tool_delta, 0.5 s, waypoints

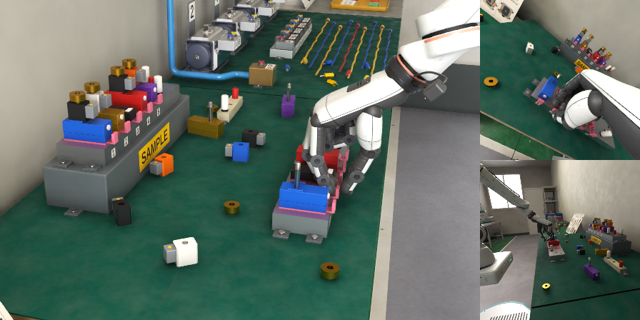R 169 458 925, -2 100 2, -97 -2 25, 5, tips 21 52 176, 34 79 178, 9 78 178, -15 61 79, -31 60 72. Base. Camera 517, 1 41 91, 100 -2 0

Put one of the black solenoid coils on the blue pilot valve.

R500499476500500500506t500498500i500505500m500505500r500497510l501497508 B500500500
